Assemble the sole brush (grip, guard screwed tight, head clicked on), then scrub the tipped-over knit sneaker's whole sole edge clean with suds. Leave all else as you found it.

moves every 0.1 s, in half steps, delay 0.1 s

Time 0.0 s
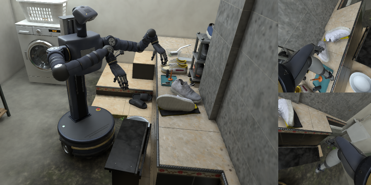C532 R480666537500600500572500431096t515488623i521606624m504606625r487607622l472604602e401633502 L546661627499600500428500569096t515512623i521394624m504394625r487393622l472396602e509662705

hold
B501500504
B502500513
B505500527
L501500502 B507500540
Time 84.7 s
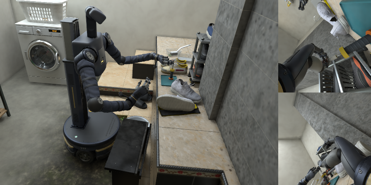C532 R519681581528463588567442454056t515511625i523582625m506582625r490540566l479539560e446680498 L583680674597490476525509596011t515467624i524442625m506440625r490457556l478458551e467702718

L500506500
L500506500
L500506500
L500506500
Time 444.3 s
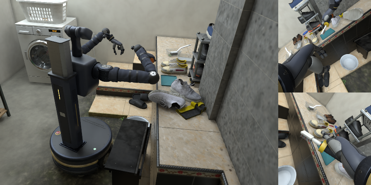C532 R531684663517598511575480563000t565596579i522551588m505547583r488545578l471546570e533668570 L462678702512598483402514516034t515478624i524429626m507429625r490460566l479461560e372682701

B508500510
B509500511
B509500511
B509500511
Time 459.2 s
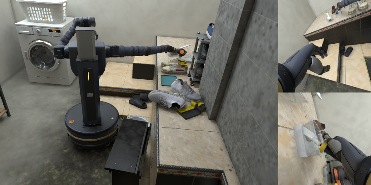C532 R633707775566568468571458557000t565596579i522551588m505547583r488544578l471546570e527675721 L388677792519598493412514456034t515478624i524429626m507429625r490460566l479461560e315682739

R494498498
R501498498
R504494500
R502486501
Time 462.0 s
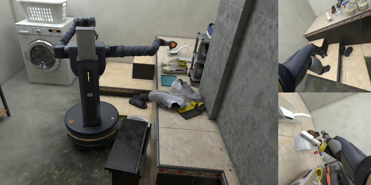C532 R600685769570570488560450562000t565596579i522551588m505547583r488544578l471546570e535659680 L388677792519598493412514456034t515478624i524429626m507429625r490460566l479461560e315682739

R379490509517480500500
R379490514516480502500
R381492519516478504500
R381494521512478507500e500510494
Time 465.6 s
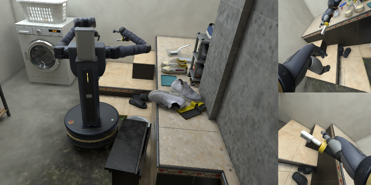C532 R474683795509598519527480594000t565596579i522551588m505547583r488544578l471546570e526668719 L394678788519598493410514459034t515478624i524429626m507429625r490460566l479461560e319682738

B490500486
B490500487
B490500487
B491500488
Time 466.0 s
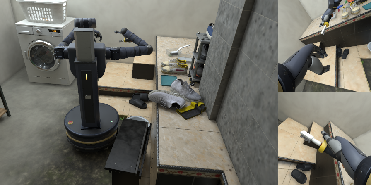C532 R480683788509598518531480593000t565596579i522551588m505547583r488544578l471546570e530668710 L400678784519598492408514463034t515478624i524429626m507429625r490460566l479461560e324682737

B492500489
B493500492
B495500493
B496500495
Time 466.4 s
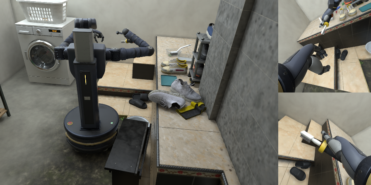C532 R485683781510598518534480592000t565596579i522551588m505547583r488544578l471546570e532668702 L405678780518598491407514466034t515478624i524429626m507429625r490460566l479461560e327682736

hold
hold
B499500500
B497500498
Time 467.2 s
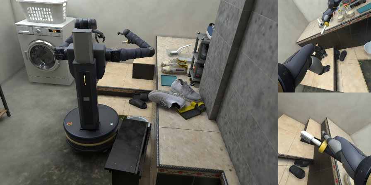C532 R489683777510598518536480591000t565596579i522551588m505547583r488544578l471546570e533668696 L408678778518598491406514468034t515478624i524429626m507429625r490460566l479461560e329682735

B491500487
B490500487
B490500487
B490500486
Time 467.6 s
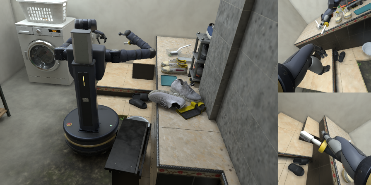C532 R493683770511598517539480590000t565596579i522551588m505547583r488544578l471546570e535668688 L413678773518598490405514471034t515478624i524429626m507429625r490460566l479461560e333682733

B490500486
B490500487
B491500488
B491500489
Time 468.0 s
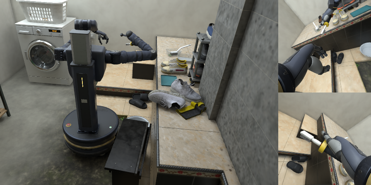C532 R499683762512598517543480588000t565596579i522551588m505547583r488544578l471546570e537668678 L419678769517598489404514475034t515478624i524429626m507429625r490460566l479461560e337682732

B492500491
B494500493
B496500494
B497500496
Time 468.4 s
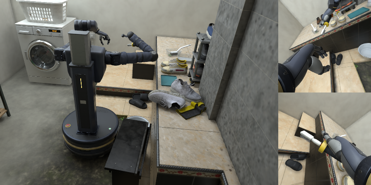C532 R502683755512598517545479587000t565596579i522551588m505547583r488544578l471546570e539668671 L422677765517598489404514478034t515478624i524429626m507429625r490460566l479461560e340682730

hold
B499500500
B498500499
B497500497
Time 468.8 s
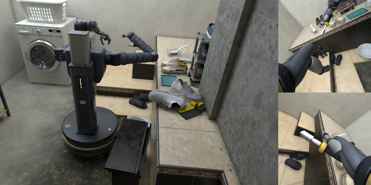C532 R504683754512598517546480586000t565596579i522551588m505547583r488544578l471546570e539668669 L424678764517598489403514479034t515478624i524429626m507429625r490460566l479461560e340682730

B495500494
B494500492
B493500490
B492500489
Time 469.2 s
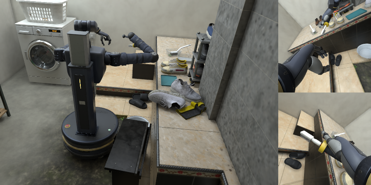C532 R505683750513598516547480586000t565596579i522551588m505547583r488544578l471546570e539668665 L425678761517598489403514480034t515478624i524429626m507429625r490460566l479461560e342682729

B490500488
B490500487
B490500486
B490500486
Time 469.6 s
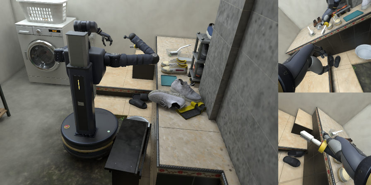C532 R509683743513598516550480584000t565596579i522551588m505547583r488544578l471546570e540668656 L430678757517598488402514483034t515478624i524429626m507429625r490460566l479461560e345682727

B490500487
B490500488
B491500489
B492500489
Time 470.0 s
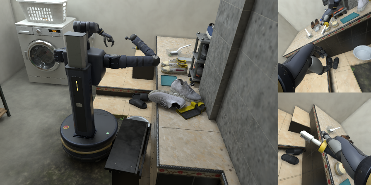C532 R513683734514598515553480582000t565596579i522551588m505547583r488544578l471546570e541668646 L435678751516598487402514487034t515478624i524429626m507429625r490460566l479461560e349682725

B493500491
B494500493
B496500496
B498500498
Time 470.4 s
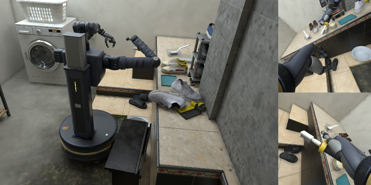C532 R516683728514598515556480580000t565596579i522551588m505547583r488544578l471546570e541668639 L438678747516598487402514490034t515478624i524429626m507429625r490460566l479461560e351682723

hold
B499500499
B498500498
B496500495
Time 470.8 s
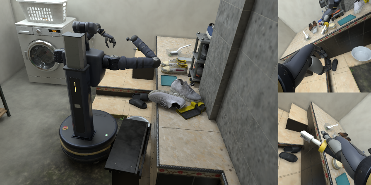C532 R517684727514598515556480580000t565596579i522551588m505547583r488544578l471546570e541668638 L439678746516598487401514491034t515478624i524429626m507429625r490460566l479461560e352682723

B494500493
B493500491
B492500489
B491500488
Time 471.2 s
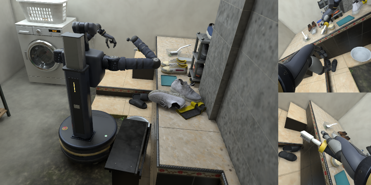C532 R518683722515598515558480579000t565596579i522551588m505547583r488544578l471546570e541668633 L440678743515598487401514493034t515478624i524429626m507429625r490460566l479461560e353682722

B490500487
B490500487
B490500486
B490500487
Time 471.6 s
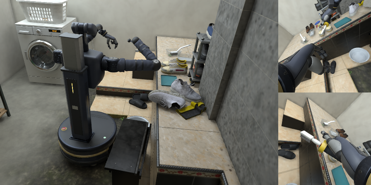C532 R521683714515598514561480577000t565596579i522551588m505547583r488544578l471546570e541668624 L444678738515598486401514496034t515478624i524429626m507429625r490460566l479461560e357682719

B490500487
B491500488
B492500489
B493500491
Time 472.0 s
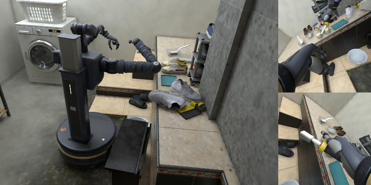C532 R524683705516598513564480574000t565596579i522551588m505547583r488544578l471546570e540668614 L448677732514598485401514500034t515478624i524429626m507429625r490460566l479461560e360682717

B494500493
B495500494
hold
B498500499
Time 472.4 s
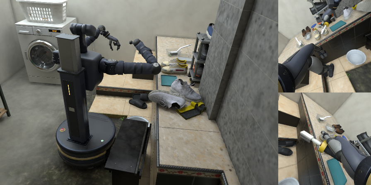C532 R526683699516598513565480573000t565596579i522551588m505547583r488544578l471546570e540668608 L451678728514598485401514503034t515478624i524429626m507429625r490460566l479461560e362682715

B499500499
B498500498
B497500496
B495500494
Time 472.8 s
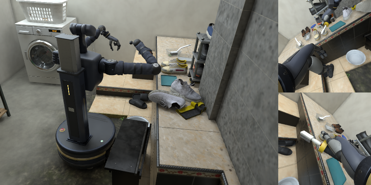C532 R526683698516598513566480572000t565596579i522551588m505547583r488544578l471546570e540668607 L451678727514598485401514503034t515478624i524429626m507429625r490460566l479461560e362682715

B494500492
B492500490
B491500488
B491500487
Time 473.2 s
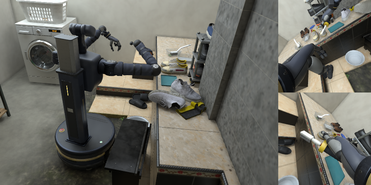C532 R528683692516598513567480571000t565596579i522551588m505547583r488544578l471546570e539668601 L453678723513598485401514505034t515478624i524429626m507429625r490460566l479461560e364682713

B490500487
B490500487
B490500487
B490500487
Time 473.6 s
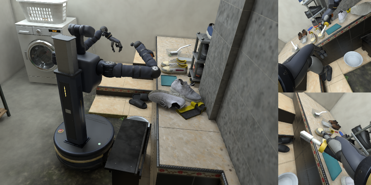C532 R530683683517598512570480568000t565596579i522551588m505547583r488544578l471546570e538668592 L457678717513598484401514509034t515478624i524429626m507429625r490460566l479461560e367682710

B490500488
B491500489
B492500490
B494500492
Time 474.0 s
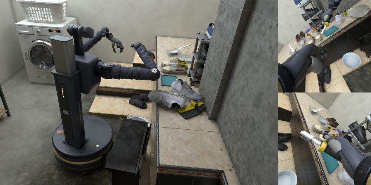C532 R531683674517598511573480566000t565596579i522551588m505547583r488544578l471546570e536668582 L460677711512598484402514513034t515478624i524429626m507429625r490460566l479461560e370682707

B495500494
B496500496
B498500497
hold
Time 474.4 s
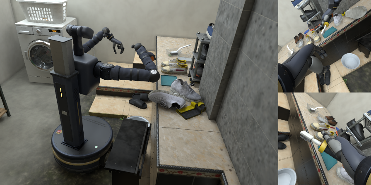C532 R532683669517598511574480564000t565596579i522551588m505547583r488544578l471546570e535668577 L461678707512598483402514515034t515478624i524429626m507429625r490460566l479461560e371682706

B499500499
B497500497
B495500495
B494500492
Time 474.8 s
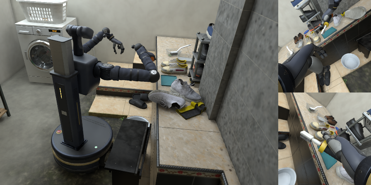C532 R532684668518598511574480564000t565596579i522551588m505547583r488544578l471546570e534668576 L462678706512598483402514515034t515478624i524429626m507429625r490460566l479461560e372682705

B493500490
B492500489
B491500488
B490500487
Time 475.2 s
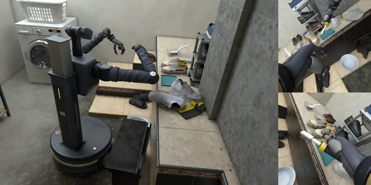C532 R533684661518598510576480562000t565596579i522551588m505547583r488544578l471546570e533668569 L464678702511598483403514518034t515478624i524429626m507429625r490460566l479461560e374682703

B490500487
B490500487
B490500487
B490500487
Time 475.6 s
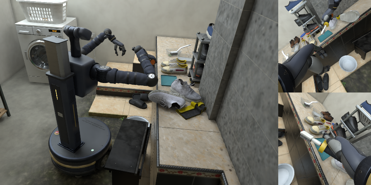C532 R534683652518598510578480559000t565596579i522551588m505547583r488544578l471546570e530668560 L466678695511598483403514522034t515478624i524429626m507429625r490460566l479461560e376682700

B491500489
B492500490
B494500492
B495500494
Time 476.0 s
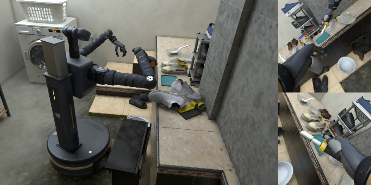C532 R534683643519598509580480556000t565596579i522551588m505547583r488544578l471546570e527668552 L468678689510598482404514525034t515478624i524429626m507429625r490460566l479461560e379682697

B497500496
hold
B499500499
B498500499
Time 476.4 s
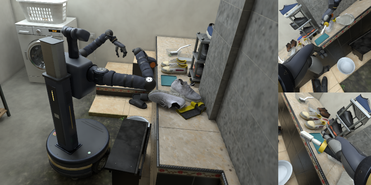C532 R535683640519598509581480555000t565596579i522551588m505547583r488544578l471546570e526668548 L469677686510598482405514527034t515478624i524429626m507429625r490460566l479461560e380682696

B497500497
B495500494
B494500492
B493500490
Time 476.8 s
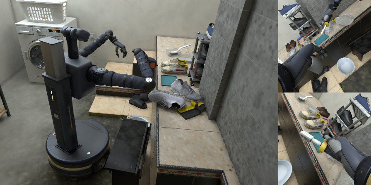C532 R535683638519598508582480554000t565596579i522551588m505547583r488544578l471546570e525668546 L469678684510598482405514527034t515478624i524429626m507429625r490460566l479461560e380682694

B492500489
B491500488
B490500487
B489500487
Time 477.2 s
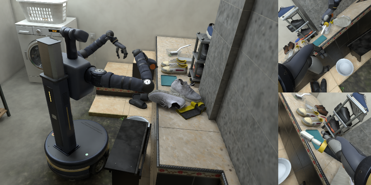C532 R535683630519598508583480551000t565596579i522551588m505547583r488544578l471546570e522668539 L471678679509598482406514530034t515478624i524429626m507429625r490460566l479461560e382682692

B490500487
B490500487
B490500487
B491500488
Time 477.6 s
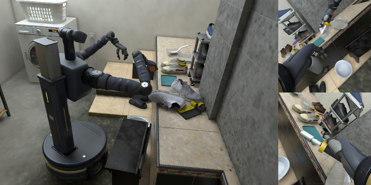C532 R534683620519598507585480548000t565596579i522551588m505547583r488544578l471546570e518668530 L472678672508598481407514534034t515478624i524429626m507429625r490460566l479461560e384682688

B492500490
B493500492
B495500493
B496500495
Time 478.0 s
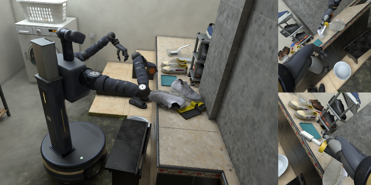C532 R534683612520598507587480545000t565596579i522551588m505547583r488544578l471546570e515668522 L473678666508598481408514537034t515478624i524429626m507429625r490460566l479461560e386682685

B497500497
hold
B499500499
B497500497
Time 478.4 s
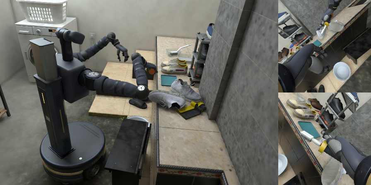C532 R533683610520598506587480544000t565596579i522551588m505547583r488544578l471546570e514668520 L474677663508598481409514538034t515478624i524429626m507429625r490460566l479461560e386682684

B495500494
B494500491
B492500489
B491501488
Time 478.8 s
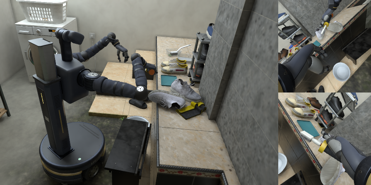C532 R533683606520598506588480543000t565596579i522551588m505547583r488544578l471546570e512668516 L474677661507598481409514540034t515478624i524429626m507429625r490460566l479461560e387682682

B490501487
B490501488
B490501489
B491500489
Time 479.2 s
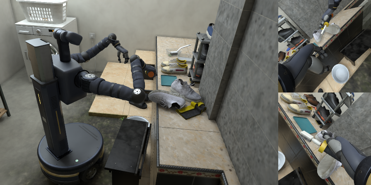C532 R532683596520598505590480539000t565596579i522551588m505547583r488544578l471546570e507668508 L475678654506598481411514543034t515478624i524429626m507429625r490460566l479461560e389682679

B493500491
B495500493
B496500495
B497500497
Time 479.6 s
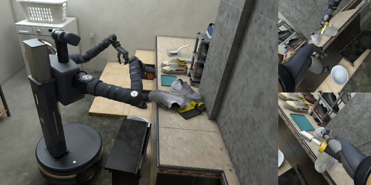C532 R531683590520598505591480537000t565596579i522551588m505547583r488544578l471546570e503668502 L476677648506598481412514545034t515478624i524429626m507429625r490460566l479461560e390682676

B499500498
B501500498
B502500497
B502500495
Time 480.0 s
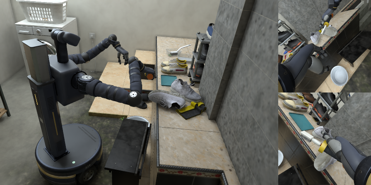C532 R530683588520598505591480536000t565596579i522551588m505547583r488544578l471546570e503668500 L476677647506598480412514546034t515478624i524429626m507429625r490460566l479461560e391682675

B503500492
B504500490
B504500489
B505500488
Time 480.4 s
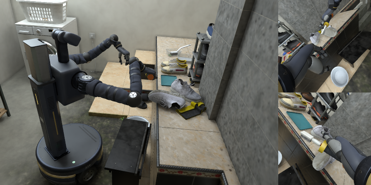C532 R532683586520598504592480534000t565596579i522551588m505547583r488544578l471546570e502668498 L479677646505598480414514548034t515478624i524429626m507429625r490460566l479461560e394682676

B505500486
B505500485
B506500485
B506500484
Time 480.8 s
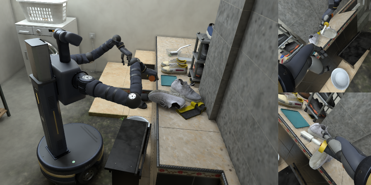C532 R534683581520598503593480530000t565596579i522551588m505547583r488544578l471546570e501668495 L484678643505598480416514552034t515478624i524429626m507429625r490460566l479461560e400682676

B506500483
B507500482
B507500483
B506500483
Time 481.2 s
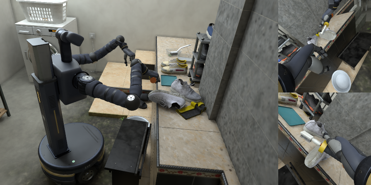C532 R537683574521598502594480526000t565596579i522551588m505547583r488544578l471546570e500668490 L490677639504598480418514556034t515478624i524429626m507429625r490460566l479461560e408682677

B506500483
B506500483
B506500484
B506500485
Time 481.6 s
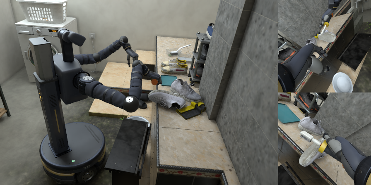C532 R540683568521598501596480521000t565596579i522551588m505547583r488544578l471546570e498668486 L496677635503598480421514560034t515478624i524429626m507429625r490460566l479461560e416682677

B506500486
B505500488
B504500489
B503500491
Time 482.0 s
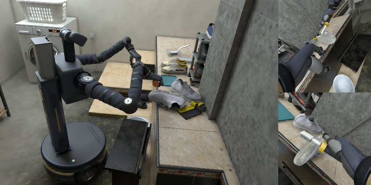C532 R542683563521598500596480517000t565596579i522551588m505547583r488544578l471546570e497668482 L501678632502598480424514563034t515478624i524429626m507429625r490460566l479461560e423682677

B503500492
B502500494
B502500496
B501500498
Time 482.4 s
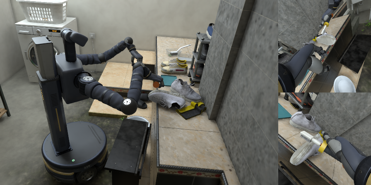C532 R543683559521598500597480514000t565596579i522551588m505547583r488544578l471546570e495668480 L503678629501598480425514565034t515478624i524429626m507429625r490460566l479461560e427682676

hold
B500500498
B501500497
B502500495
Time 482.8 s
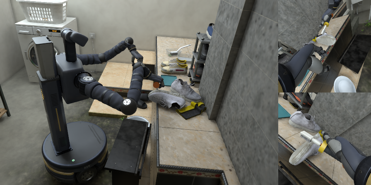C532 R543683558521598500597480514000t565596579i522551588m505547583r488544578l471546570e495668480 L504678629501598480426514566034t515478624i524429626m507429625r490460566l479461560e428682676

B503500493
B504500491
B504500489
B504500488
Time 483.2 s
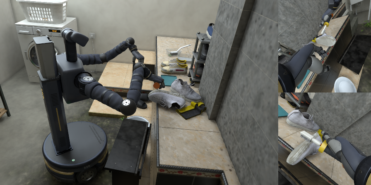C532 R544683556521598499597480512000t565596579i522551588m505547583r488544578l471546570e495668478 L506678627501598480427514567034t515478624i524429626m507429625r490460566l479461560e431682676

B505500487
B506500486
B506500484
B506500483
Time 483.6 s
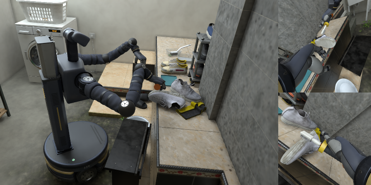C532 R545683551521598498598480508000t565596579i522551588m505547583r488544578l471546570e493668475 L510678623500598480430514570034t515478624i524429626m507429625r490460566l479461560e437682675

B506500483
B506500483
B506500483
B507500483
